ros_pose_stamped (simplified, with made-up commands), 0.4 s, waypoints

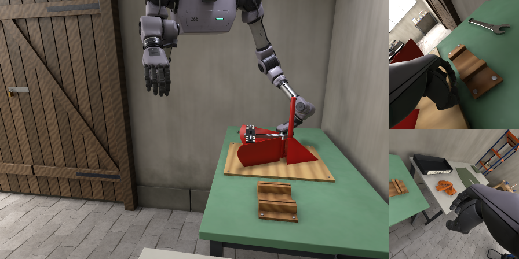R 474 -290 395, 0 0 -100, 100 0 0, 27, tips 15 26 125, 22 68 126, 5 68 125, -13 68 121, -33 69 109. L 117 423 9, 0 1 -100, 53 85 0, 5, tips 15 -31 108, 22 -59 109, 5 -45 63, -12 -42 56, -28 -40 51. Base. Camera 1311 -421 516, -92 26 -29, 28 96 -3
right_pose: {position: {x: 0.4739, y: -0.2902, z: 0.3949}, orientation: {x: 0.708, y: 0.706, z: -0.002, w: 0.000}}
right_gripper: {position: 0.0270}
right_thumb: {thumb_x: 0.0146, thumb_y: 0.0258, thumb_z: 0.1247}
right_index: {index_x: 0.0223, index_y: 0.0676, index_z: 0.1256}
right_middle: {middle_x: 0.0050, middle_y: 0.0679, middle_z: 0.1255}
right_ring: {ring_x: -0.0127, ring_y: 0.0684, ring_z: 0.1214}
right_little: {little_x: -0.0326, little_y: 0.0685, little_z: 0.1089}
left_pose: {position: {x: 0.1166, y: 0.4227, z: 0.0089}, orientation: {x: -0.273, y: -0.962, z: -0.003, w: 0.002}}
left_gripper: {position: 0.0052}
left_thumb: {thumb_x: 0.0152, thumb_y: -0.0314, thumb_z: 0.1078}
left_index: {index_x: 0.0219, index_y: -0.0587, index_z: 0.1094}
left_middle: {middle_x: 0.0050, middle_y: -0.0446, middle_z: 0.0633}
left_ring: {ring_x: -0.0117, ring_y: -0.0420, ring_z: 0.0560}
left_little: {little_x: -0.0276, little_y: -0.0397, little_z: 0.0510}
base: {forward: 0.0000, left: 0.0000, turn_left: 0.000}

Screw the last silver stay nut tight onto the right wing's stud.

right_pose: {position: {x: 0.4741, y: -0.2900, z: 0.3949}, orientation: {x: 0.708, y: 0.706, z: -0.002, w: 0.001}}
right_gripper: {position: 0.0274}
right_thumb: {thumb_x: 0.0148, thumb_y: 0.0258, thumb_z: 0.1247}
right_index: {index_x: 0.0226, index_y: 0.0682, index_z: 0.1256}
right_ring: {ring_x: -0.0130, ring_y: 0.0686, ring_z: 0.1219}
right_little: {little_x: -0.0328, little_y: 0.0681, little_z: 0.1089}
left_pose: {position: {x: 0.1643, y: 0.4228, z: 0.0722}, orientation: {x: -0.123, y: -0.992, z: -0.002, w: 0.001}}
left_gripper: {position: 0.0000}
left_thumb: {thumb_x: 0.0170, thumb_y: -0.0374, thumb_z: 0.1057}
left_index: {index_x: 0.0219, index_y: -0.0527, index_z: 0.1063}
left_middle: {middle_x: 0.0050, middle_y: -0.0452, middle_z: 0.0626}
left_ring: {ring_x: -0.0116, ring_y: -0.0426, ring_z: 0.0554}
left_little: {little_x: -0.0276, little_y: -0.0404, little_z: 0.0503}
base: {forward: 0.0000, left: -0.0001, turn_left: 0.000}
